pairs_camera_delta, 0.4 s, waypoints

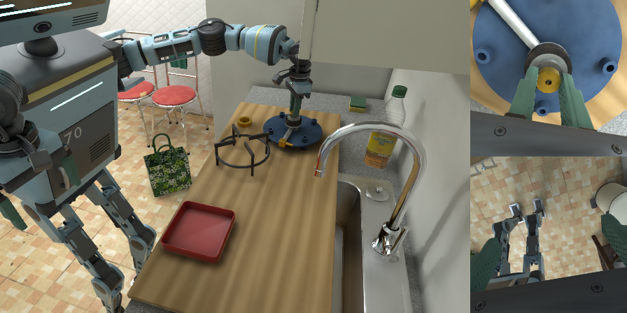R -346 80 564, 2 79 62, -41 57 -71, 110. L 209 -162 1071, 0 78 62, -21 -61 77, 24. Base. Camera 669, -2 -79 -62

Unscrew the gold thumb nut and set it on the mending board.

R: position x=+0 y=+0 z=+0 | L: position x=+1 y=-2 z=+0 rotation rx=+0.3 ry=-40.1 rz=-32.7 grip=-24 | base forward=+0 left=+0 turn_left=+0.0
